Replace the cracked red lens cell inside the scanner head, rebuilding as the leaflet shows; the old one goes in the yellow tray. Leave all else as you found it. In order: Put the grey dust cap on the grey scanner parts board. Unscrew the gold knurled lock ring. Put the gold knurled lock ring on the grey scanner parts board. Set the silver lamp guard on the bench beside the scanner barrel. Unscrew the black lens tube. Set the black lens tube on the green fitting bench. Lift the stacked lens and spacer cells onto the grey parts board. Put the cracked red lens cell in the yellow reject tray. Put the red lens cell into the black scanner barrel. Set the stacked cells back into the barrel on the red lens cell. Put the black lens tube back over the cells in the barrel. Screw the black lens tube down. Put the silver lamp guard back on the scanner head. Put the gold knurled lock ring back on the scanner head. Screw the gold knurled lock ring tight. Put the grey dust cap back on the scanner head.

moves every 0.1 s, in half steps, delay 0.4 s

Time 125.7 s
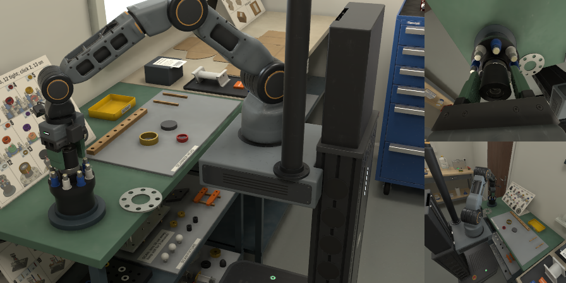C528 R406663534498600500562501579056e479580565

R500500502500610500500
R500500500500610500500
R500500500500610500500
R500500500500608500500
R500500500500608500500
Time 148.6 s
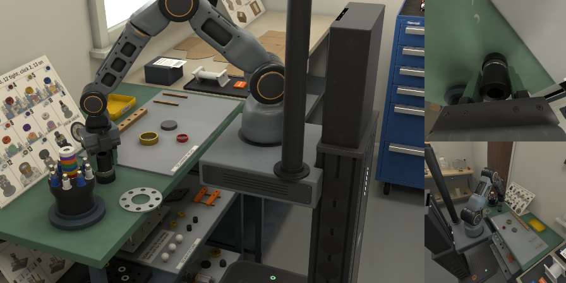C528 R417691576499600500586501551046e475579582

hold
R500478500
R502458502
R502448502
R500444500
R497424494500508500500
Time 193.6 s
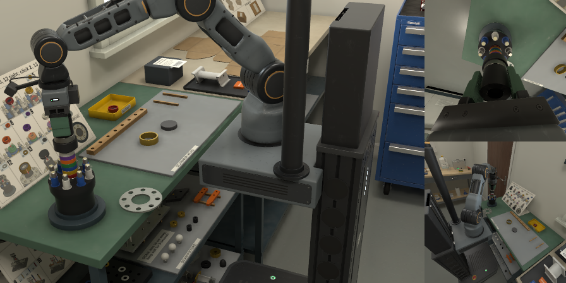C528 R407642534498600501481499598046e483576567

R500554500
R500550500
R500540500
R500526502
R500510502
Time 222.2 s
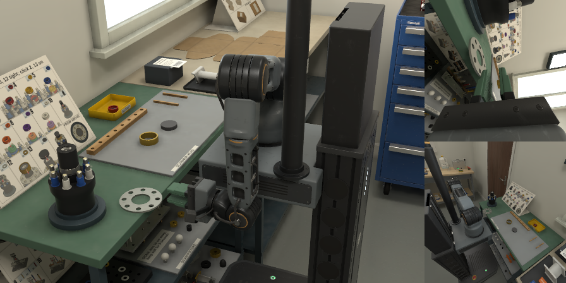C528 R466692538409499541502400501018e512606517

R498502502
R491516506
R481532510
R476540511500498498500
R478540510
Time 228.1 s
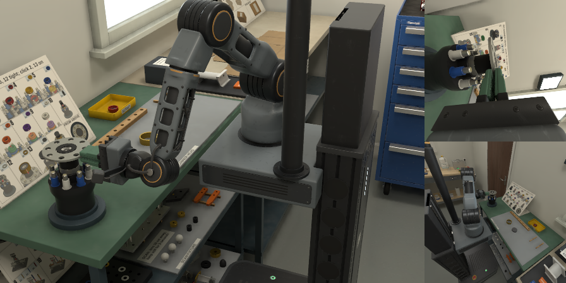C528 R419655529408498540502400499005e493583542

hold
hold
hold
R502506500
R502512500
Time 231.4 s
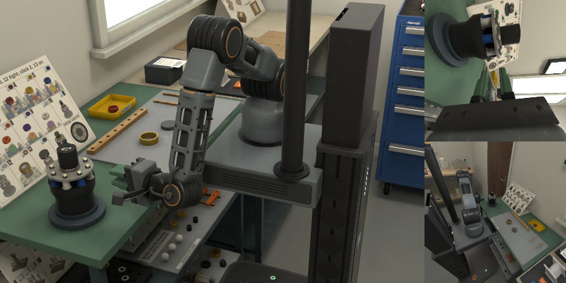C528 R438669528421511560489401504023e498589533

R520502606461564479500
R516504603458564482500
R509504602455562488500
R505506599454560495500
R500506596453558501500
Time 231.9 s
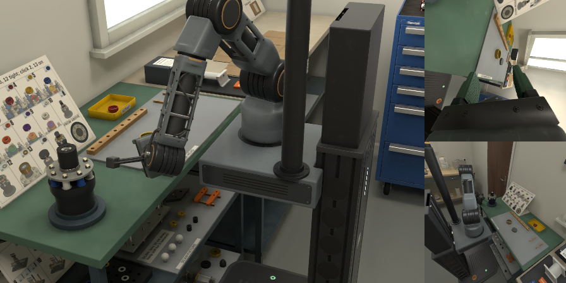C528 R450669554469544584474411537068e496577548

R495508593455558509500
R491510593460556514500
R487512594463554519500
R483514593466552525500
R481518591470550526500
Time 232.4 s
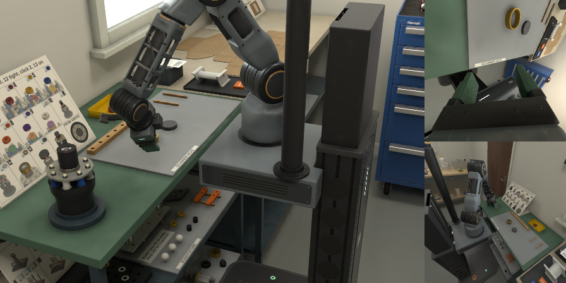C528 R452671582518578560501439579074e494567573

R477524592477548529500
R476534590481546530500
R478546577487542527500
R481558563492536524500
R488564535495522517500
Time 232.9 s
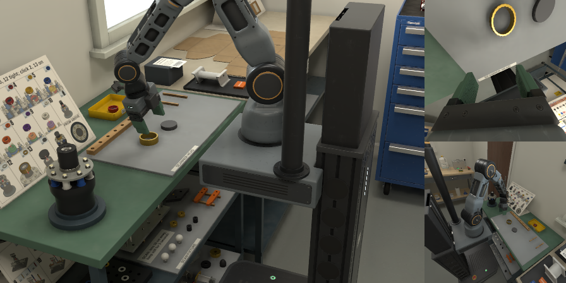C528 R448674608521596517552475581074e495565592

R496560511498510509500
R500538498
hold
hold
R500500500
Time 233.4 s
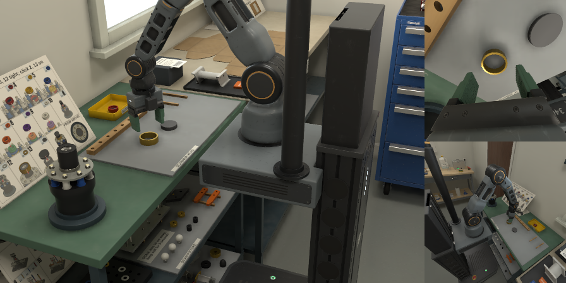C528 R443688627501600500581499559074e489570606

R500502500
R500508498
R500516498
R498520500
R498518500
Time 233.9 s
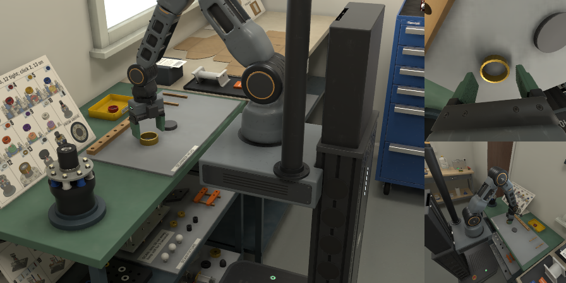C528 R442692626500600500581500558074e486573607

R500510500
hold
R500500500
R500500500500500500471
hold
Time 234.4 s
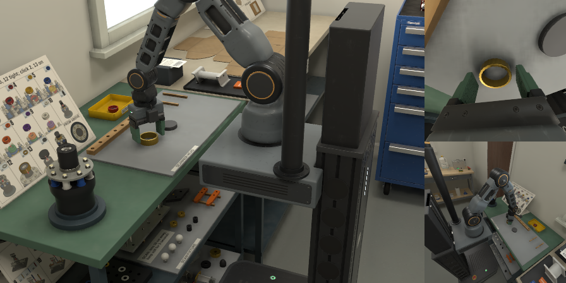C528 R442696626500600500581500558074e484575608

hold
hold
hold
hold
hold
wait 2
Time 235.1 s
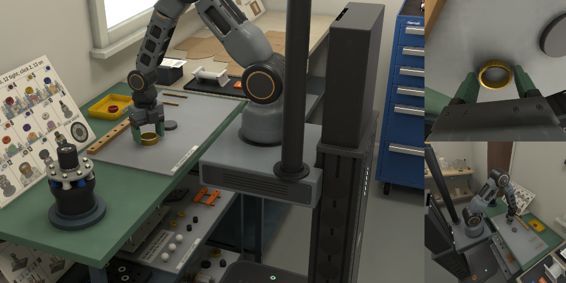C528 R442697626500600500581500558064e484575609

hold
R500466500
R500432498
R495412487500492500500
R488410472500482500500
R481414455500478500500
R477420441500476500500
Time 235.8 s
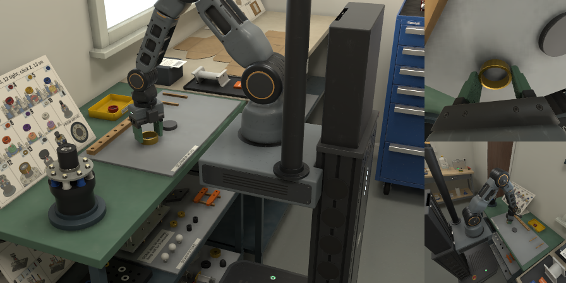C528 R442694626500600500581500558058e485574608

R473426432500474500500
R470432426500472500500
R467436423498470500500
R467440421498470500500
R466444419500470500500
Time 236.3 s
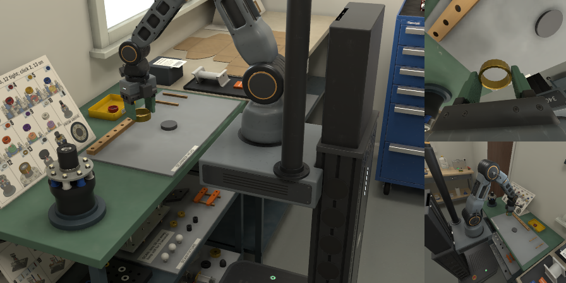C528 R439670617499600500571500570058e499564598

R466446417500468500500
R465450415498468500500
R465454413498468500500
R463458411500468500500
R462460409500468500500
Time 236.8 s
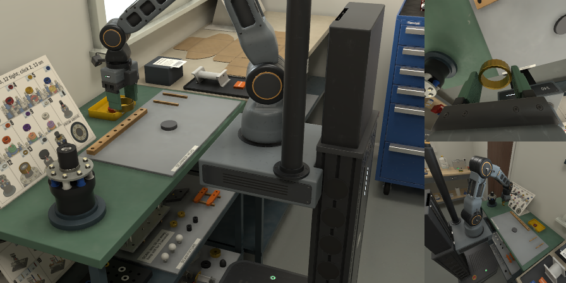C528 R430653596499600501549500587058e504561590

R462464409498470500500
R464466409498470500500
R462472408500470500500
R462480406500472500500
R462494406498474500500
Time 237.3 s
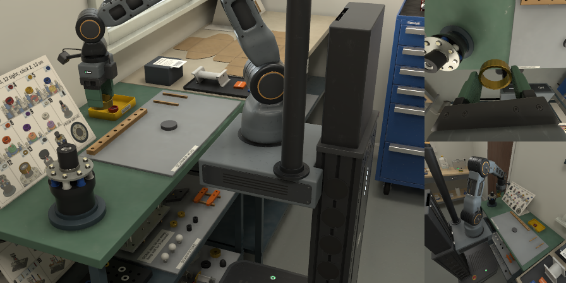C528 R421640571499600501520499598058e500562583

R465508411498476500500
R472528430500480500500
R481548455500486502500
R490560480498492502500
R497560496
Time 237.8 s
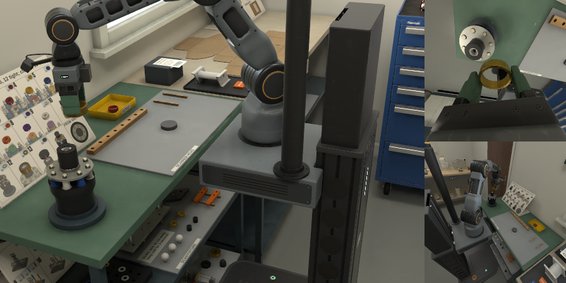C528 R411634545499600500493500600058e490569573

R500538502
R502512502500500500500
hold
hold
R500502502
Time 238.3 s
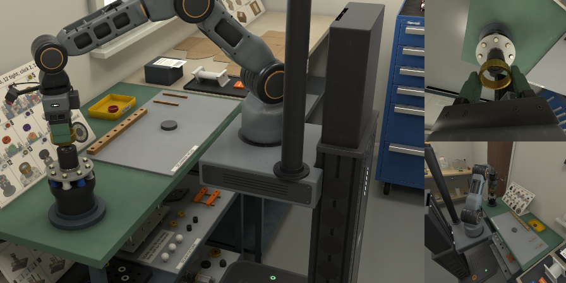C528 R406647534499600500481500598058e482577567

R500508502
R500516502
R500526502
R500550500
R500568500
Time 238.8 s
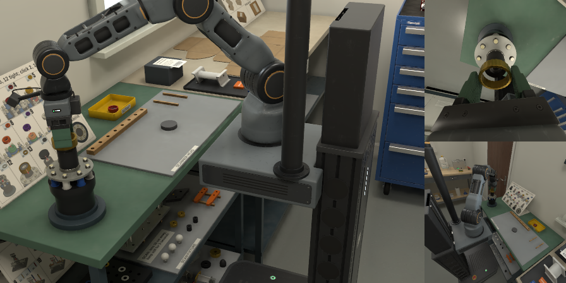C528 R407649534499600500481500598058e482577567

R500558500
R500530502
R502510502
hold
hold
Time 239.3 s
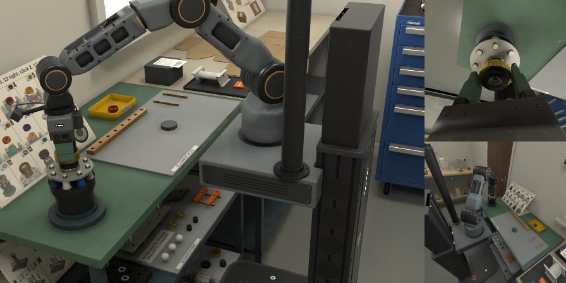C528 R407660534499600500481500598058e480579566

R500504502500516500500
R500504502500536500500
R500504500500568500500
R500504500500596500500
R500504500500608500500
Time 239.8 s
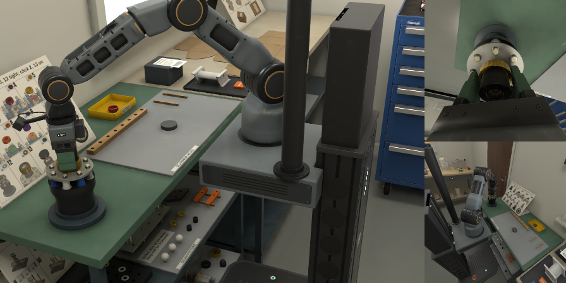C528 R407663534498600500483500599058e479580565

R498504500498610500500
R498504500498610500500
R498504502498610500500
R498504502498612500500
R498504502500612500500
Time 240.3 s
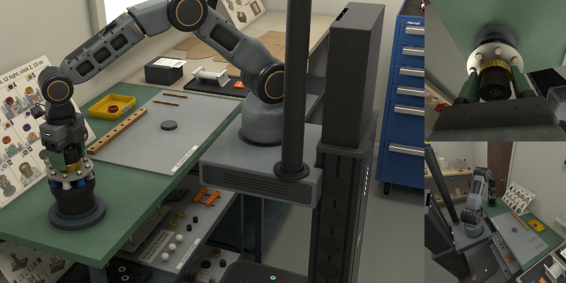C528 R407664534499600500557500582058e479581565

R498504502500610502500
R498504502500610502500
R498504502500612500500
R498504502500612502500
R498504502500610502500
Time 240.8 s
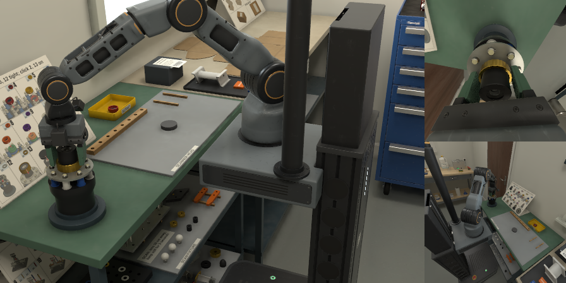C528 R407664534499600500600501492058e478581565

R498504502500610500500
R498504502500612500500
R498504502500612500500
R498504502500610500500
R500504502500610500500
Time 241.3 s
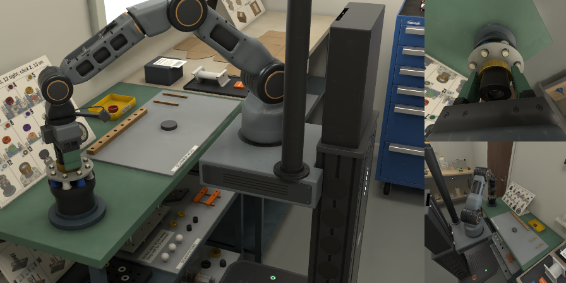C528 R406664534499600500544500410058e478581565

R500504502500610500500
R500504502500610500500
R500504502500612500500
R500504502500612500500
R500504502500610500500
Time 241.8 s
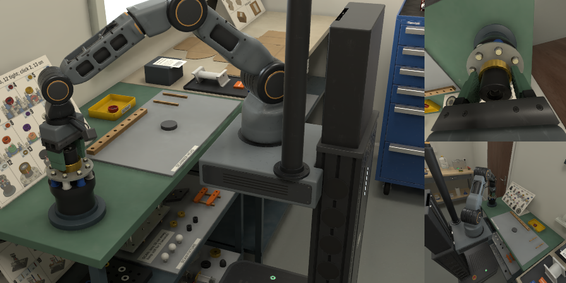C528 R406664534499600500444499417058e478581565

R500504502500610500500
R500504502500612500500
R500504502500604500510
R500504502500564500500
R500504502500524502500
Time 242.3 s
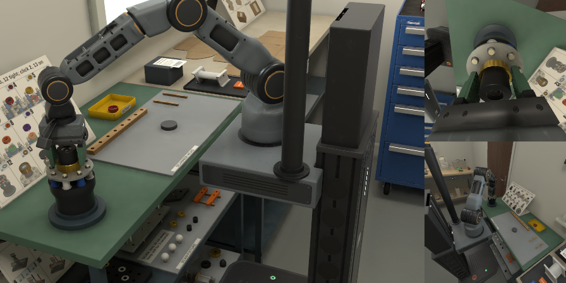C528 R407664534499600500400499507058e478581565

hold
R500502500500500500500
hold
R500500500500492500500
R500500500500456500500
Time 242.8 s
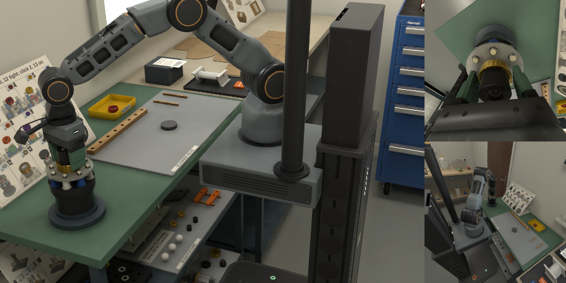C528 R407664534499600500422499563067e478581565

R500500500500416500500
R500498500500400500500
R500498502500396500500
R500500502500396500500
R498500500500396500500
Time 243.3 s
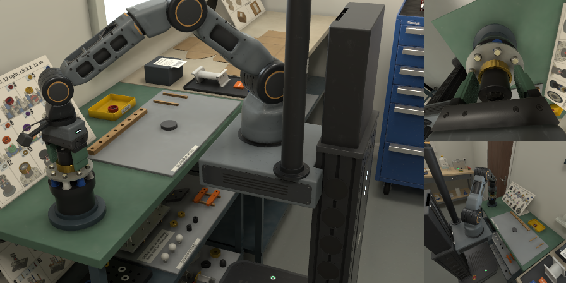C528 R407664534499600500410499543068e478581565

R500500500500396500500
R500500500500396500500
R500500500502396500500
R500500500502396500500
R500500500500394500500
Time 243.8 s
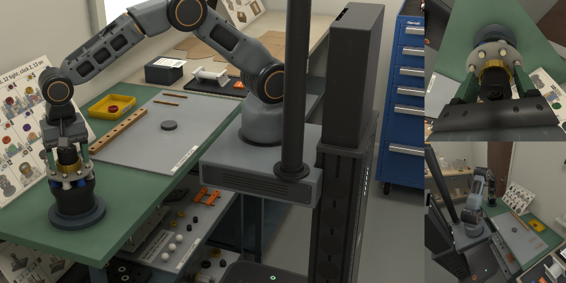C528 R406664534498600500415499448068e478581565

R500500500500396500500
R500500500500396500500
R500500500502396500500
R500500500502396500500
R500500500500396500500
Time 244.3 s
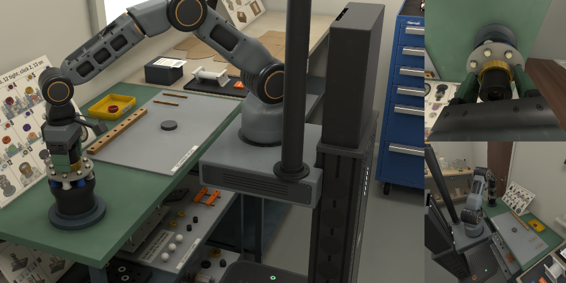C528 R406664534498600500498500400068e478581565

R500500500500396500500
R500500502500396500500
R500500500502396500500
R500500500502396500500
R500500500500396500500
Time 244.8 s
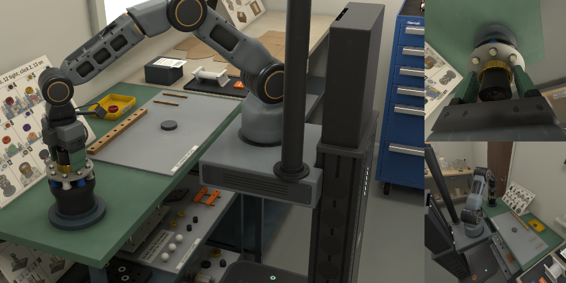C528 R406664534498600500583501444068e478581565

R500500500500396500500
R500498500500396500500
R500500500500396500500
R500500502500396500500
R500500502502396500500
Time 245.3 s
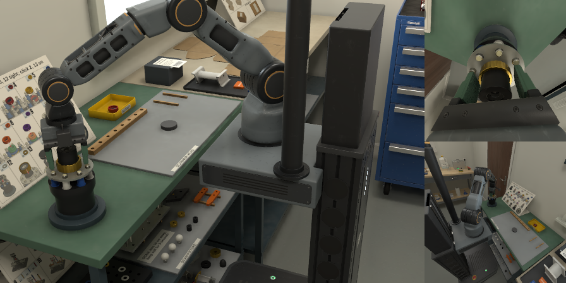C528 R406664534498600500592501539068e478581565

R500500500502396500500
R500500498500402500500
R500500500500440500500
R500500502500480500500
hold
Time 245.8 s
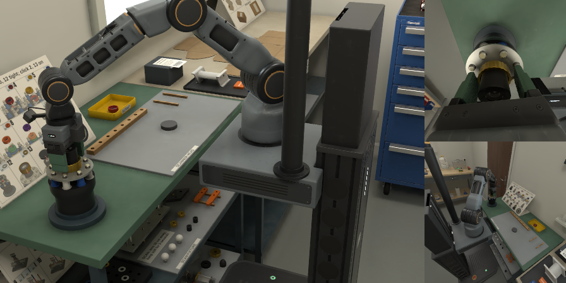C528 R406664535499600500518500598068e478581565

R500500500500500500476
hold
hold
hold
hold
hold
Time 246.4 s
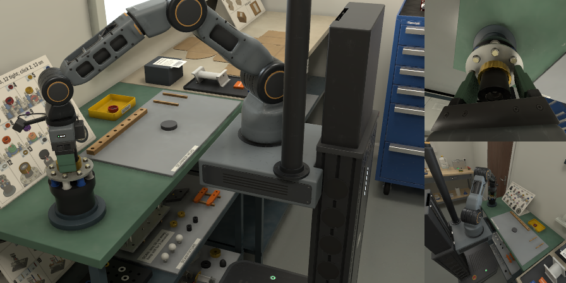C528 R406664534499600500481499598068e478581565

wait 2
R500498502500546500500
R500500502500594500500
R500500502500608500500
R500500502498608500500
R500500502498610500500
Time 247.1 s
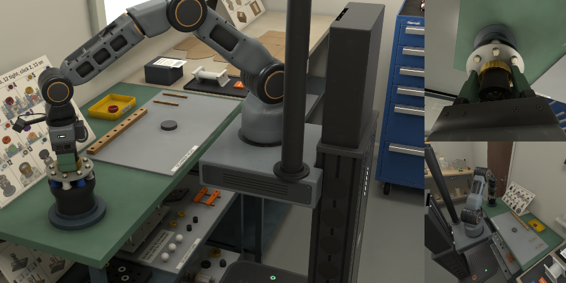C528 R406664534499600500480499598058e478581565

R500500502498610500500
R500500502498610500500
R500500502498610502500
R500500502500610502500
R500500502500610502500
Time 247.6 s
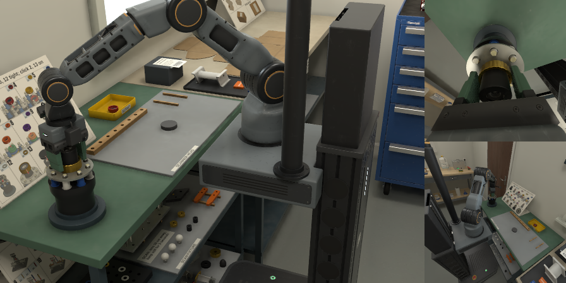C528 R406664534499600500570500572058e478581565

R500500502500610502500
R498500502500610502500
R498500502500610502500
R498500502500610502500
R498500502500610502500
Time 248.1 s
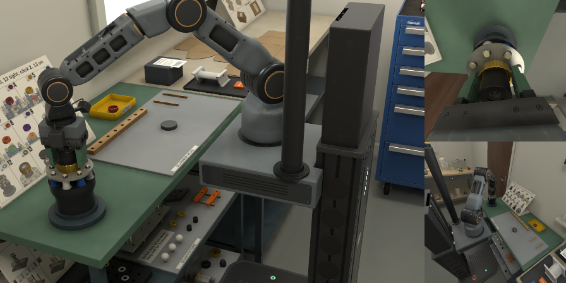C528 R407664534499600500597501476058e478581565

R498500502500608502500
R498500502500608502500
R498500502500610502500
R498500502500610500500
R498500502500610500500
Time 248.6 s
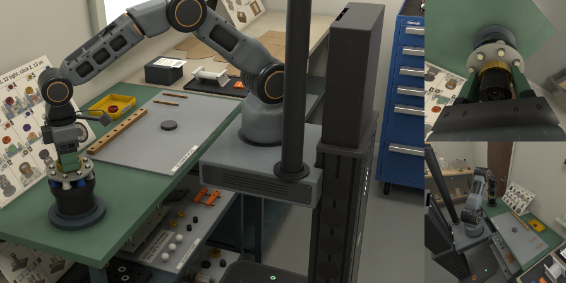C528 R407664534499600500528500404058e478581565

R498500502500610500500
R498500502500610500500
R498500502500610500500
R498500502500610500500
R500500502500610500500
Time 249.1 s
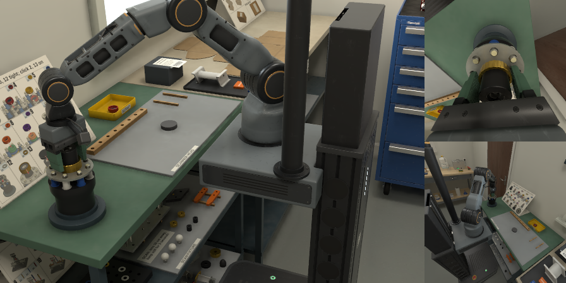C528 R407665534499600500431499427058e478581565

R500500502500608500500
R500500502500608500500
R500500502500602500510
R500498502500564500500
R500498502500522500500
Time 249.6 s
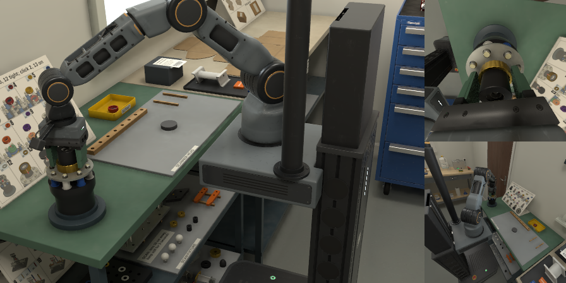C528 R406665534499600500403499523058e478581565

R500498502500504500500
hold
hold
R500500500500492500500
R500500500500454500500
